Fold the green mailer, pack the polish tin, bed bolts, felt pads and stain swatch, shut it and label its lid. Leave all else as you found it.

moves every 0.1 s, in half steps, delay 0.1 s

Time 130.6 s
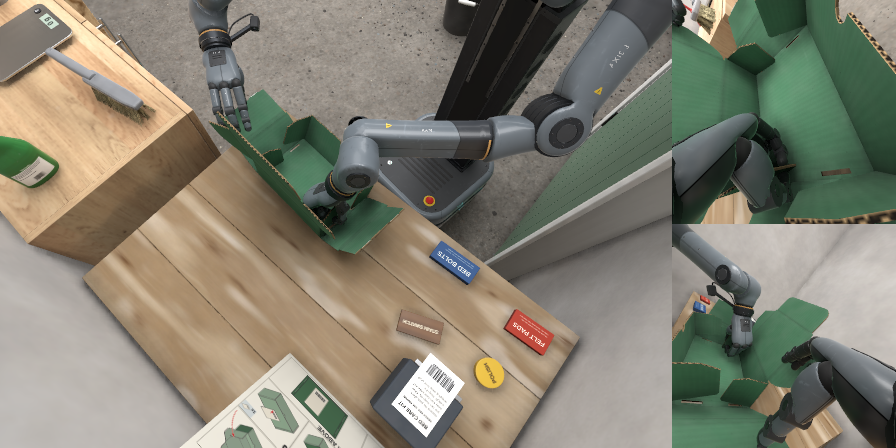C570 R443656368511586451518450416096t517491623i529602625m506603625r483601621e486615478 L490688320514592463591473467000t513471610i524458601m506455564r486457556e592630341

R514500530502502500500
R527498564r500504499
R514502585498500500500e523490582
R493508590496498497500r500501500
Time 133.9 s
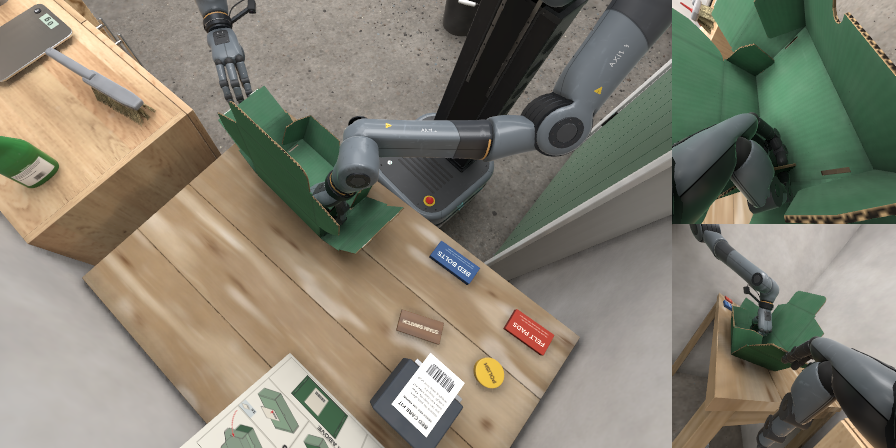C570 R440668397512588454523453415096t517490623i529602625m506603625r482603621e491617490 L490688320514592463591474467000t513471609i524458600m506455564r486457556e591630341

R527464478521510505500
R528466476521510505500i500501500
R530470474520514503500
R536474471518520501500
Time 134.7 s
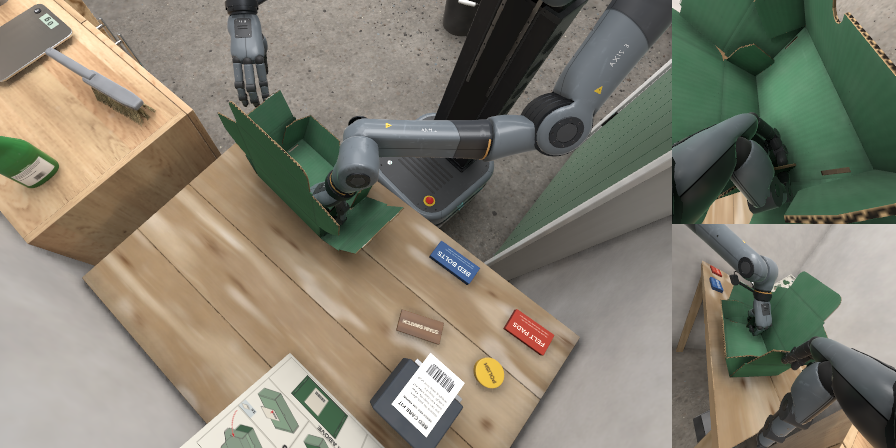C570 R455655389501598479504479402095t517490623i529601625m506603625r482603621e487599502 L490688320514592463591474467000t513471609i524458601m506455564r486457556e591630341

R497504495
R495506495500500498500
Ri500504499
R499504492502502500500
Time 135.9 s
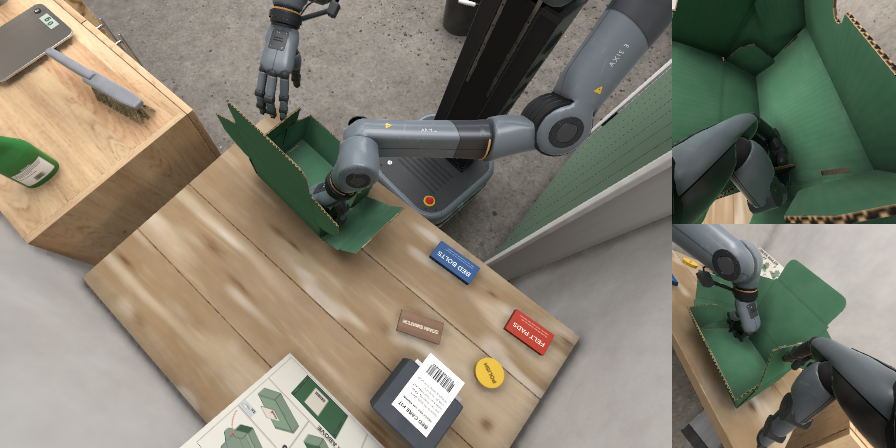C570 R469655379492597478468476408096t517490623i529604624m506603625r482603621e495614501 L490688320514592463591473467000t513471609i524458600m506455564r486457556e591630341

R528524476487526508500
R523528479484520510500e571564486
R519532479482518510500
R516532476482516510500
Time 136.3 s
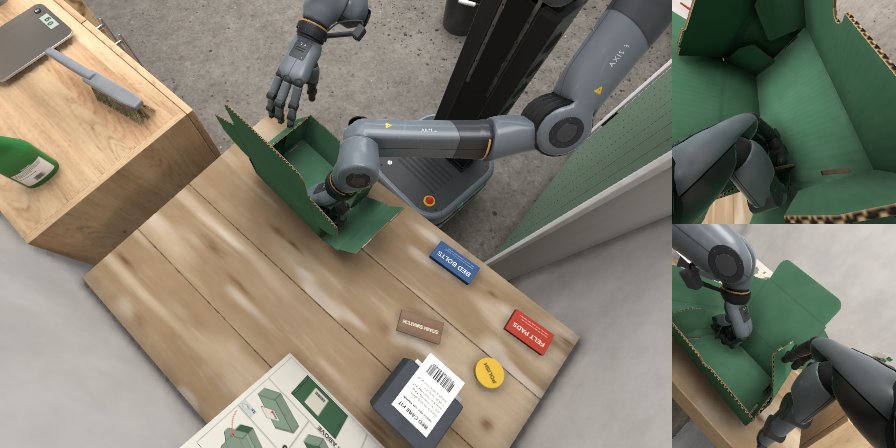C570 R475659375482593469453464419096t517490623i529602624m506603625r482603621e510630497 L490688320514592463591473467000t513471609i524458600m506455564r486457556e591630341

R506534475484512510500i500501500
R494534471486508510500i500501500
R482526469493502507500
R476518468498496502500
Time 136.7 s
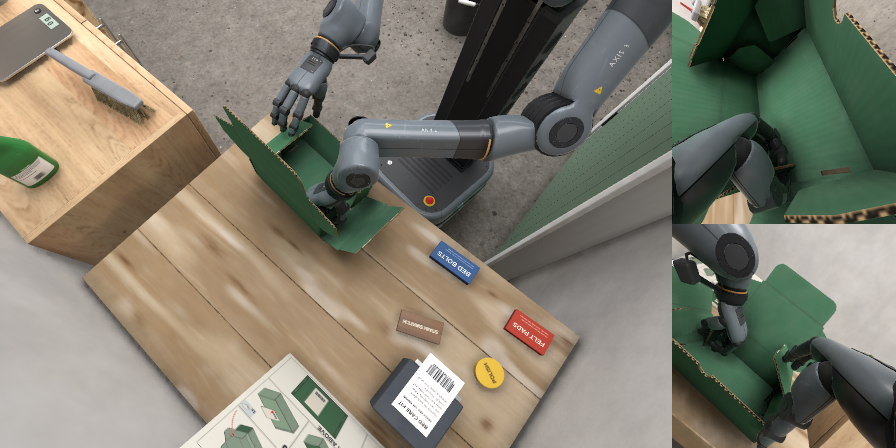C570 R476664370472587460450451429096t517490623i529604624m506603625r482603621e526640492 L490688320513592463591474467000t513471609i524458601m506455564r486457556e591630341

R470514467500494500500
R472514472502494498500i500499500
R482510481t500502500i500498500
R491508491t500502501
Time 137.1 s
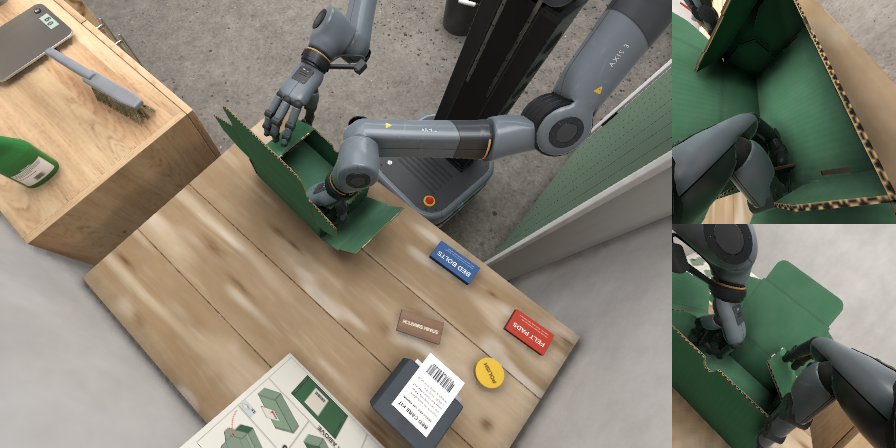C570 R472665365473587458453450427096t517489623i529604624m506603625r482603621e522641488 L490688320514592463591473467000t513471609i524458600m506455564r486457556e591630341

R495508495502500500500
Rt500503501i500496501
Ri499494502
Ri499492503
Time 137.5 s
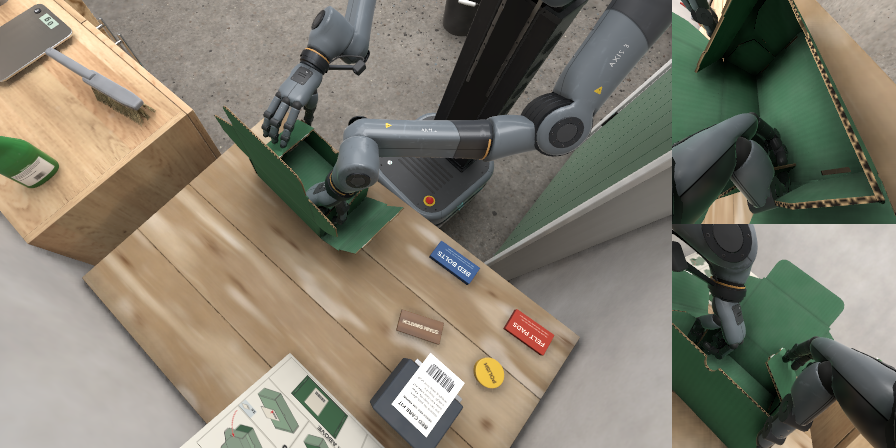C570 R472665365473587458453450427096t517490623i529603624m506603625r482603621e522641487 L490688320514592463591473467000t513471609i524458601m506455564r486457556e591630341

Ri499491503
Rt500503501i499492502
hold
R497510495502498498500t500504501i500496501m500497500r500496500
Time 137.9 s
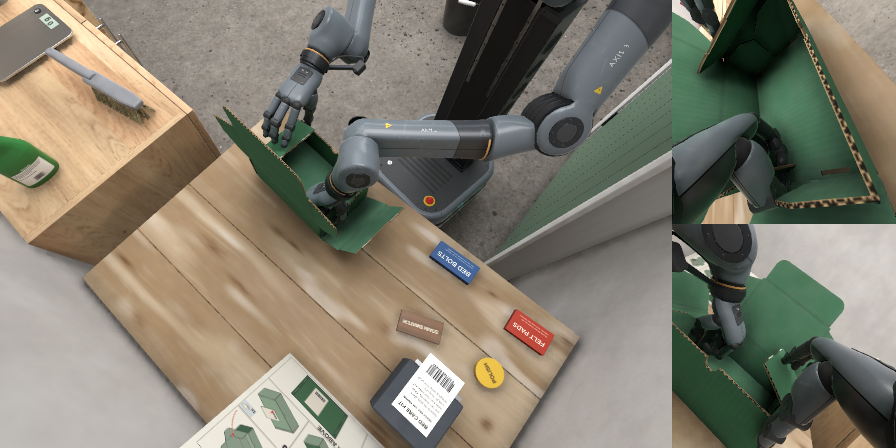C570 R472665364473587458453450427095t517490623i528599626m506603625r482603621e522641487 L490688320514592463591473467000t513471609i524458600m506455564r486457556e591630341

R499514492505492495500t500499500i499494500m500491500r501490500
R501516490505486493500i499490500m500488500r501487500
R503516492503482492500i499491499m500488500r501487500
R505514495501478492500i499490499m500495500r501494500
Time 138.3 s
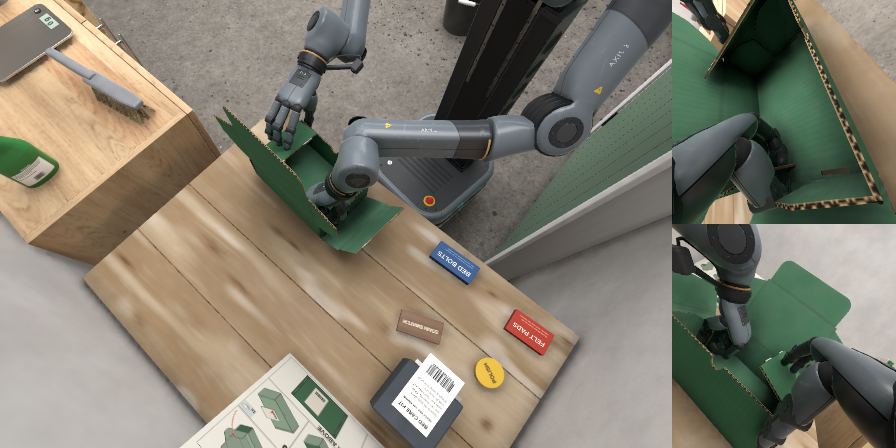C570 R472666363479588457457453423089t517489622i528595625m506594625r483592621e517639488 L490688320514592463591473467000t513471609i524458600m506455564r486457556e591630341

R507512495499474490500i500496500m500495500r500496500
R505512495499472490500i499495500m500495500
R505512497501474490500t500513503i500496501m500497500
R505512497501474490500t500525504i499489500m500494500
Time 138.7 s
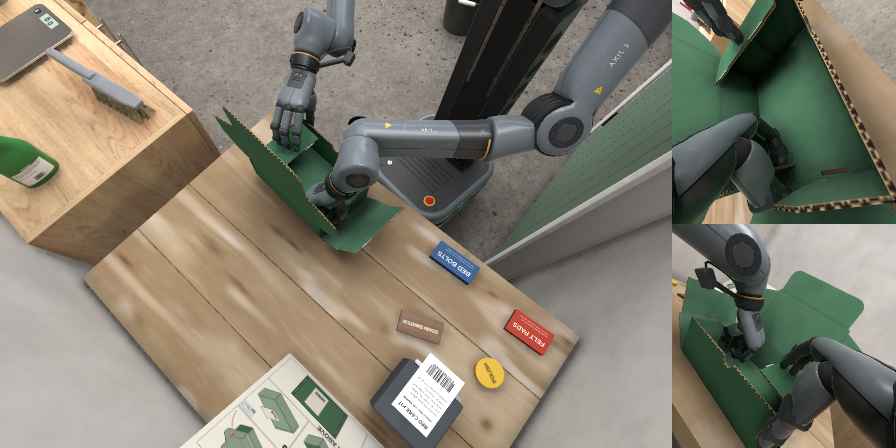C570 R475667363492588454469454417084t517489622i527588625m506590624r484587621e506630491 L490688320514592463591473467000t513471609i524458600m506455564r486457556e591630341

R505512495503474490500t501537502i499485499m500491499r500497500
R503512494505474493500t501533501i499486499m500490499
R501510494507476495500t501529497i499488498m500489499r500495500
R499508490508480497500t501524496i500492499m500491500
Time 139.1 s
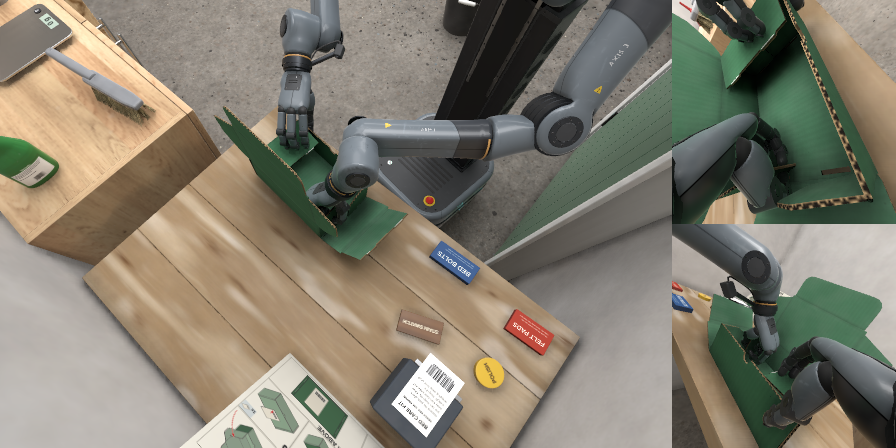C570 R478669364505590456483457411050t518511626i526573624m506583624r484587621e492617492 L490688320514592463591473467000t513471609i524458600m506455564r486457556e591630341

R500508484512484498500t500515496i500497499r500495500 L506536501
R498508484515486496500t499513496i500495500m500491500
R496506485i499492499m500487499
Rt498508498i500495500m500490500
